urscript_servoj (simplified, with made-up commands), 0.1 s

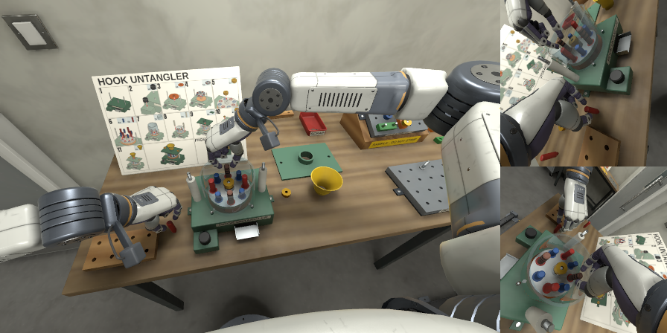R joints 98 37 -96 109 101 -49 -19, 483 -16 135, 10 -1 -100, 7 100 0, 9, tips 15 30 124, 15 64 125, 6 43 75, -10 40 66, -22 39 60. L joints 72 65 -86 143 50 -60 35, 387 143 58, 8 7 -99, -67 74 0, 10, tips 15 -29 124, 15 -65 126, 6 -43 74, -10 -40 66, -22 -39 59. Torso joints 664. Base. Head -10 49. Camera 127 -14 523, 65 -12 -75, -18 -98 0
right: servoj([1.7043, 0.6543, -1.6841, 1.9079, 1.7613, -0.8607, -0.3306])
right: rq_move(231)
right: set_thumb([0.015, 0.030, 0.124])
right: set_index([0.015, 0.064, 0.125])
right: set_middle([0.006, 0.043, 0.075])
right: set_ring([-0.010, 0.040, 0.066])
right: set_little([-0.022, 0.039, 0.060])
left: servoj([1.2546, 1.1295, -1.4961, 2.4878, 0.8754, -1.0528, 0.6118])
left: rq_move(227)
left: set_thumb([0.015, -0.029, 0.124])
left: set_index([0.015, -0.065, 0.126])
left: set_middle([0.006, -0.043, 0.074])
left: set_ring([-0.010, -0.040, 0.066])
left: set_little([-0.022, -0.039, 0.059])
set_torso([0.664])
set_base([0.000, 0.000, 0.0000])
set_head([-0.1827, 0.8486])

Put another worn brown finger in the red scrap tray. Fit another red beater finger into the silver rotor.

right: servoj([1.6997, 0.6543, -1.6890, 1.9112, 1.7464, -0.8526, -0.3262])
right: rq_move(250)
right: set_thumb([0.015, 0.035, 0.124])
right: set_index([0.016, 0.060, 0.125])
right: set_little([-0.021, 0.039, 0.060])
left: servoj([1.2445, 1.1281, -1.5004, 2.4840, 0.8610, -1.0478, 0.6133])
left: rq_move(245)
left: set_thumb([0.015, -0.033, 0.124])
left: set_index([0.016, -0.059, 0.126])
left: set_ring([-0.010, -0.040, 0.065])
left: set_little([-0.021, -0.039, 0.059])
set_base([0.000, 0.000, 0.0002])
set_head([-0.1847, 0.8486])
